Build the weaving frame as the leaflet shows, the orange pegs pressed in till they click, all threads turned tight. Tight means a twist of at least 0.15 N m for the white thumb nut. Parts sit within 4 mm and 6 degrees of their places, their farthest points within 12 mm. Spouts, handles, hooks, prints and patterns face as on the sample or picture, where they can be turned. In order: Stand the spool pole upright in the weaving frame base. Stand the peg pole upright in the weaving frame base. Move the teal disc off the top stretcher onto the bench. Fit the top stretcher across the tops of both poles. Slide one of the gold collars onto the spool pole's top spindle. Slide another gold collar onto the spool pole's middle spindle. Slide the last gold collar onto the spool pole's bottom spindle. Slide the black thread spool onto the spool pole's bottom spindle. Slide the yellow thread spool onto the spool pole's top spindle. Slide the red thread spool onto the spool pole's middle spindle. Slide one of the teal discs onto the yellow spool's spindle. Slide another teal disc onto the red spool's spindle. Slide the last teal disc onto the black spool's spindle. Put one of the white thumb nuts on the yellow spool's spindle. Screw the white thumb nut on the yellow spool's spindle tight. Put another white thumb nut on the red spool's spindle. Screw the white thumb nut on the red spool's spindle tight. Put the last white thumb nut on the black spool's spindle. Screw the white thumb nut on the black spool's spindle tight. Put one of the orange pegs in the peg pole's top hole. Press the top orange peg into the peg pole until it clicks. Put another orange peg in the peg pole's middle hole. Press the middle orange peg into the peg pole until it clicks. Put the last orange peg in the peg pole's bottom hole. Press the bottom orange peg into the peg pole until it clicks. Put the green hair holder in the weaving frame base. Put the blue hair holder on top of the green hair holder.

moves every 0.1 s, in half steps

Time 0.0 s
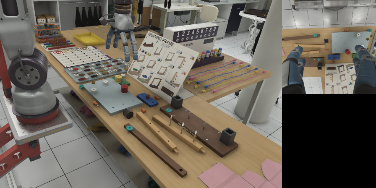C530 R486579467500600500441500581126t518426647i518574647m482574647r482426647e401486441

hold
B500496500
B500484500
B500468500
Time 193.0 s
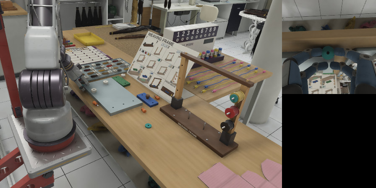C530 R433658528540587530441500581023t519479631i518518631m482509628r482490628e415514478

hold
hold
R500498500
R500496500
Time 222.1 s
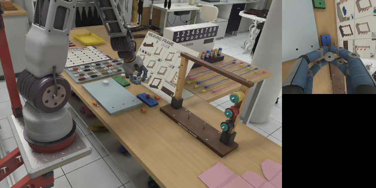C530 R509622495533584544570447548001t518492646i518509646m482511646r482490646e452491431

R583468456496452457500
R578472456492454456500t500502500i500497499m500496499r500504499
R575474455490454455500t500503499i500495498m500494498r500506498
R569476453488456454500t500504499i500494498m500493498r500507498
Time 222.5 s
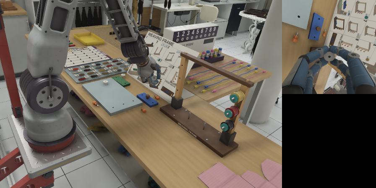C530 R525616486541574553530434569000t519493646i518508645m482509646r482490646e456490425

R565476451487458452500t500502499i500496498m500495498r500505498
R563478452484462450500t500501499i500498499m500498499r500503498
R558480453482464449500i500499500m500501501r500501500
R555482451482464449500t499500500m500502501r500499500
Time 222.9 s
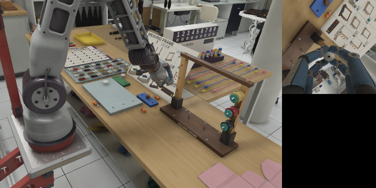C530 R539611476550563559484440578000t519493645i518508646m482508646r482491645e460491421

R554482448480466449500m500501500
R551482450478468448500
R547484448476470447500i500500499m500501500
R544486445474472446500
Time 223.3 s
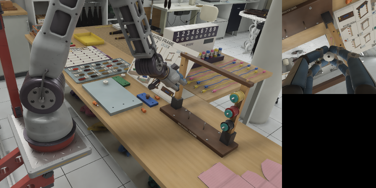C530 R550607465558551563446466577000t518492646i518508645m482509645r482490645e466492416

R542486444473474446500
R541486443472476447500t500501500i500498500m500499500r500502500
R538486444470478447500t500502499i500495499m500497499r500504499
R534488443470480447500t500503499
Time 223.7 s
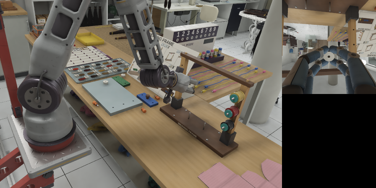C530 R558604453565540565428508569000t519493646i518508645m482509645r482491645e473495411

R533490440468482446500t500502499i500496499r500503499
R529490439468484446500t500501500i500498500m500499500r500501500
R529490439468486446500i500499500
R526490437466488445500t499500500m500501500r500500501
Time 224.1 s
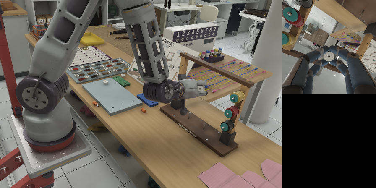C530 R565601440571527565432551553000t519493646i518508646m482509646r482491646e479498404

R524492436464490444500i500500499m500501500
R522492436464492446500
R520494435466494447500i500501500r500500499
R517494433464496446500t500499500
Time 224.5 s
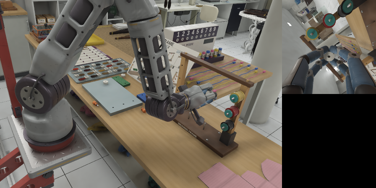C530 R570599426576514563458585532000t518493646i518509645m482510646r482491646e486502395

R517496433464500446500m500501501r500499500
R512494438466502451500
R509496445470502457500t500498500
R504498463479502472500
